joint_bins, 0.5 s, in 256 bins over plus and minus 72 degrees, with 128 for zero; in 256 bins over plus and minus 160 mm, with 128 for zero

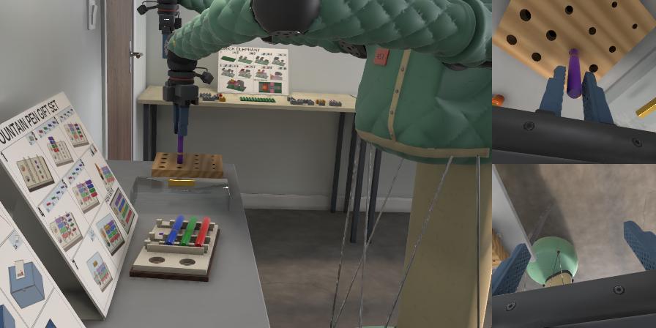R joints 127 93 -113 116 -86 103 -137, 551 -633 305, 0 0 -100, -34 -94 0, 110. L joints 96 7 -102 100 93 -77 -82, 637 -223 138, 0 0 -100, -10 100 0, 21. Torso joints 643. Camera 1089 1123 422, -42 -87 -25, -91 42 5

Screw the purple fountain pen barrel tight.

128 128 128 128 128 128 128 255 130 128 126 128 130 131 235 48 128
